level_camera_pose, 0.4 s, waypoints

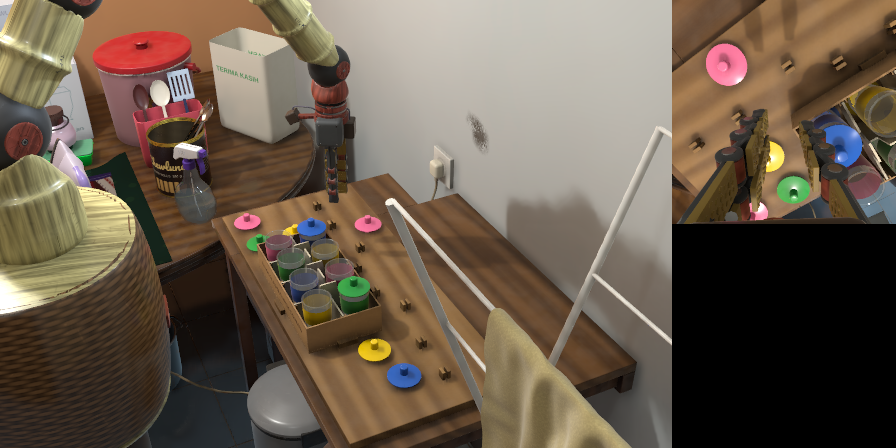R -50 915 1496, -1 100 -1, -15 -1 -99, 29. Base. Camera 1085, -3 56 83, 100 5 0
R488729624499600499485499401029 B500500500

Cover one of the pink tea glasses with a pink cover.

R504746642499600500486500401029
